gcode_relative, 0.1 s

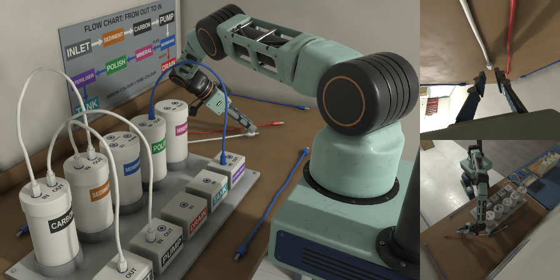R 432 -497 32, -53 -51 -68, 70 -72 -1, 26. Base. Camera -51 606 626, 43 -77 -48, -87 -50 1

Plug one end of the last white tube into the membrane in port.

G91 G1 X2.4 Y0.0 Z-6.0 A0.7 B-0.1 C-1.0 S22.4
